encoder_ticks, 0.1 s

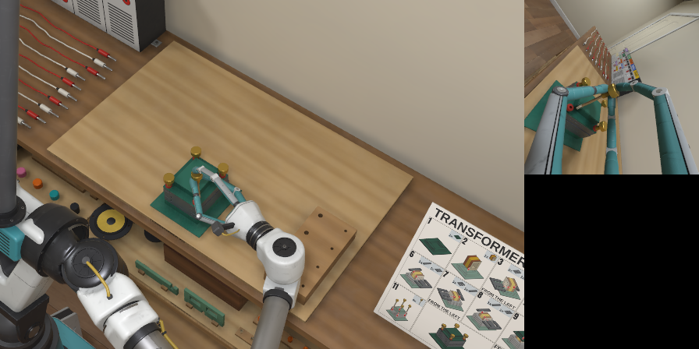R joints 119 108 -114 129 -16 54 147, 423 -189 995, 24 96 -14, 84 -13 53, 12, tips 0 -11 198, 12 7 199, -9 5 198. Torso joints 163. Base. Camera -334 -824 2343, 51 31 -80, 60 -80 6
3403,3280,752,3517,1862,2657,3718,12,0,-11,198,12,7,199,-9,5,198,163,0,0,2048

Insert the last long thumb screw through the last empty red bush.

3397,3284,731,3525,1871,2649,3709,0,0,0,194,-8,-5,190,8,-1,191,162,0,0,2048
